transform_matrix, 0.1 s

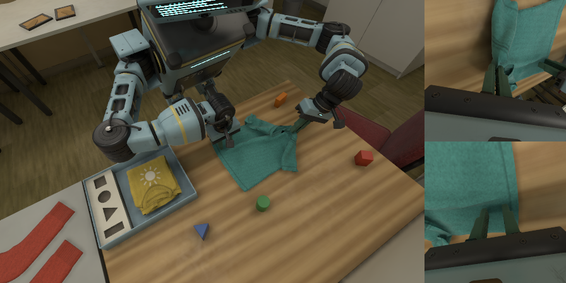R 435 -98 776, 0 6 -100, -6 -100 -6, 27. L 553 126 834, -17 -41 -89, -38 -81 45, 4. Base. Camera 813 -334 1456, -51 25 -83, 52 85 -6
right matrix: 0.998 -0.061 0.001 0.435 -0.061 -0.996 0.062 -0.098 -0.003 -0.062 -0.998 0.776; gripper: 0.027
left matrix: 0.909 -0.382 -0.169 0.553 -0.417 -0.809 -0.414 0.126 0.022 0.447 -0.894 0.834; gripper: 0.004
base: 0.000 0.000 0.000

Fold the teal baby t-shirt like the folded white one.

right matrix: 0.998 -0.062 0.001 0.436 -0.062 -0.985 0.161 -0.089 -0.009 -0.160 -0.987 0.788
left matrix: 0.910 -0.380 -0.167 0.553 -0.415 -0.810 -0.414 0.126 0.022 0.446 -0.895 0.834; gripper: 0.006
